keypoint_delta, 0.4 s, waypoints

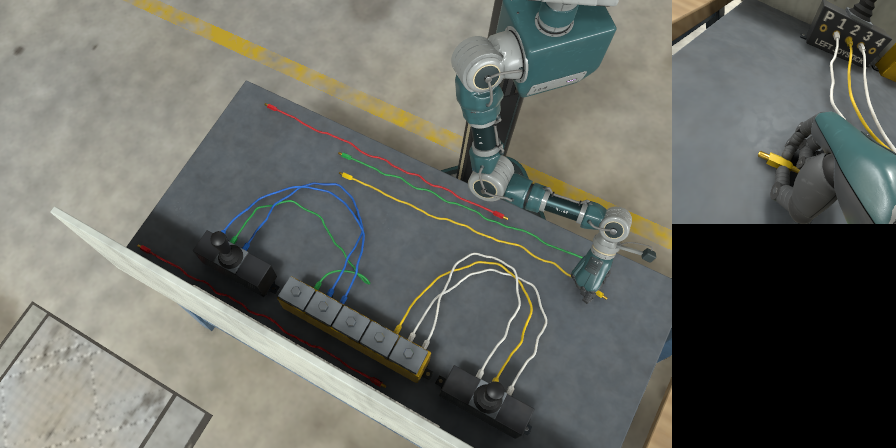R 531 1764 505, 20 97 -16, -66 2 -75, 0, tips 18 35 106, 19 57 107, 7 44 66, -10 40 59, -21 40 53. Base. Camera 1760, -8 92 38, 100 9 0

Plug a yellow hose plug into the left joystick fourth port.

R500492501497500495503500502t503522485i504479485m500501497r500501499l500500499 B500500501
